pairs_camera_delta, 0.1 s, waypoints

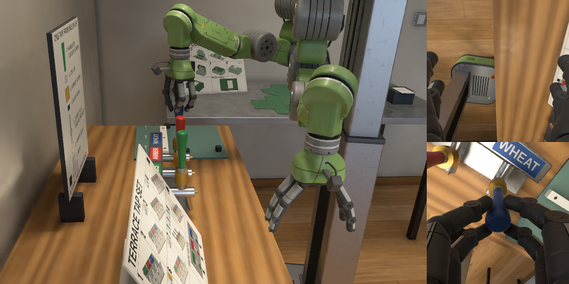R -104 -106 1260, -4 92 39, -64 -33 70, 10, tips 18 -12 147, 18 14 147, -18 13 147, -18 -15 146. L 184 149 795, -4 92 39, -100 -1 -8, 126, tips 18 74 147, 18 -74 147, -18 -74 147, -18 74 147. Base. Camera 648, 4 -92 -39

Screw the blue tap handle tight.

R: position x=+0 y=-1 z=+0 rotation rx=+0.0 ry=+0.9 rz=+0.4 grip=-6 thumb thumb_x=+0 thumb_y=+4 thumb_z=+0 index index_x=+0 index_y=-4 index_z=+0 middle middle_x=+0 middle_y=-4 middle_z=+0 ring ring_x=+0 ring_y=+3 ring_z=+0 | L: position x=+1 y=+0 z=+0 rotation rx=-0.2 ry=+0.2 rz=+0.2 | base forward=+0 left=+0 turn_left=+0.0
